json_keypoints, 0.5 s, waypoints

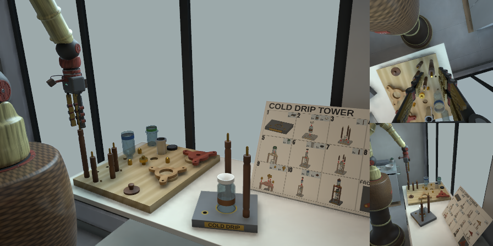R 367 232 1069, 0 0 -100, 0 100 0, 42. Base. Camera -122 -916 1403, 64 71 -29, 73 -68 -4
{"arm": {"points": [366.6, 231.3, 1188.5, 367.1, 200.8, 1068.4, 367.2, 262.6, 1068.6]}, "base": [0.0, 0.0, 0.000]}

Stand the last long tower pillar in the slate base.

{"arm": {"points": [366.4, 231.4, 1125.5, 366.9, 200.8, 1005.4, 367.0, 262.5, 1005.5]}, "base": [0.2, 0.0, 0.000]}
